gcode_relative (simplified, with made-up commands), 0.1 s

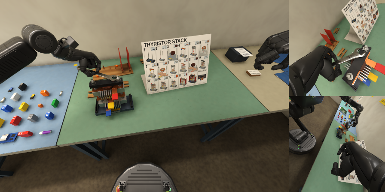R 407 -403 317, 0 0 -100, 0 100 0, 17, tips 17 25 107, 17 69 108, 6 44 75, -10 40 66, -21 39 59. L 517 226 204, -16 -22 -96, -93 35 8, 5, tips 18 -33 106, 18 -60 109, 7 -45 63, -10 -43 56, -22 -42 51. Base. Head 0 48. Camera 104 -1 563, 62 0 -79, 0 -100 0

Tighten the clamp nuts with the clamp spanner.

T1 G91 G1 X0.0 Y0.0 Z0.0 A0.0 B0.0 C0.0 S17.1
T2 G91 G1 X0.3 Y-0.2 Z1.0 A-0.5 B-0.5 C0.0 S0.0
